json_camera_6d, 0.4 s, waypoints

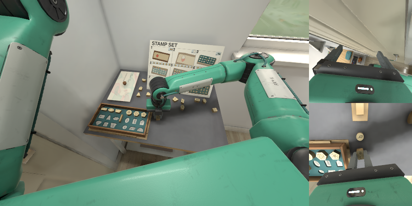R 19 71 600, 0 62 79, 100 0 0, 20. L -328 -164 -145, -66 75 8, 0 -11 99, 110. Base. Head -12 52. Camera 553, 0 -61 -79
{"right": {"position": [0.019, 0.071, 0.600], "rotation": [-0.002, -0.785, 0.619, 1.000, -0.002, 0.000], "gripper": 0.020}, "left": {"position": [-0.328, -0.164, -0.145], "rotation": [-0.751, -0.656, -0.068, 0.005, -0.109, 0.994], "gripper": 0.110}, "base": [0.000, 0.000, 0.000], "head": [-0.215, 0.908]}

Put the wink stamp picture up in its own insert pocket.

{"right": {"position": [0.000, 0.046, 0.570], "rotation": [-0.086, -0.782, 0.617, 0.996, -0.067, 0.053], "gripper": 0.014}, "left": {"position": [-0.328, -0.163, -0.145], "rotation": [-0.752, -0.656, -0.068, 0.005, -0.109, 0.994], "gripper": 0.110}, "base": [0.000, 0.000, 0.000], "head": [-0.215, 0.908]}
